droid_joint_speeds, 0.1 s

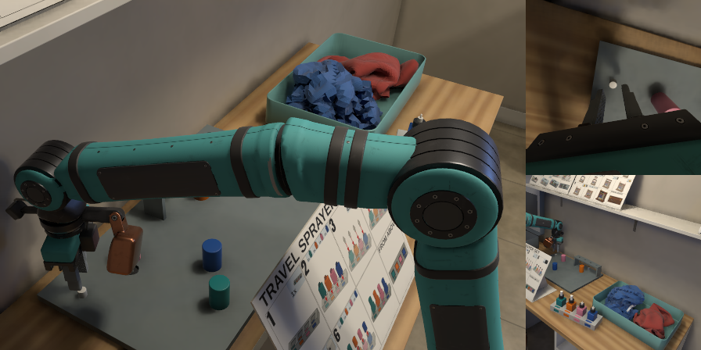R joints -25 13 96 0 71 166, 707 304 70, 0 0 -100, 64 -77 0, 29. Base. Camera 78 595 824, 48 -61 -63, -75 -65 5

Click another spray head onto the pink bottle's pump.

[0.00, 0.00, 0.00, 0.00, 0.00, 0.00, 0.73, 0.000, 0.000, 0.00]
